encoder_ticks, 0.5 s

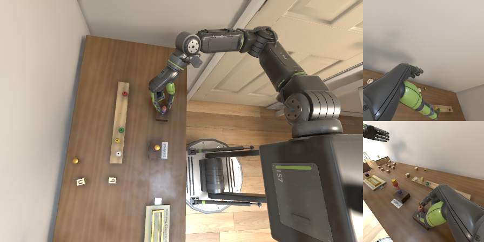R joints -4 67 4 108 109 -57 5, 404 -287 66, -17 67 -72, 97 26 1, 4, tips 15 33 124, 16 60 125, 6 45 63, -10 43 56, -22 42 51. L joints 52 25 -14 92 70 -74 68, 591 108 259, -1 -95 -30, -97 -7 24, 96, tips 15 12 123, 21 -106 124, 4 -106 125, -13 -107 122, -28 -104 102. Torso joints 356. Camera 480 -100 662, -22 -22 -95, -98 5 21
2002,2814,2091,3274,3293,1398,2103,4,15,33,124,16,60,125,6,45,63,-10,43,56,-22,42,51,2635,2338,1891,3094,2850,1207,2819,96,15,12,123,21,-106,124,4,-106,125,-13,-107,122,-28,-104,102,356

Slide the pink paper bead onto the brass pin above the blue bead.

2002,2814,2090,3274,3293,1398,2103,17,15,24,124,16,70,125,6,44,68,-10,41,60,-22,42,52,2635,2338,1891,3094,2850,1207,2819,96,15,12,123,21,-106,124,4,-106,125,-13,-107,122,-28,-104,102,356
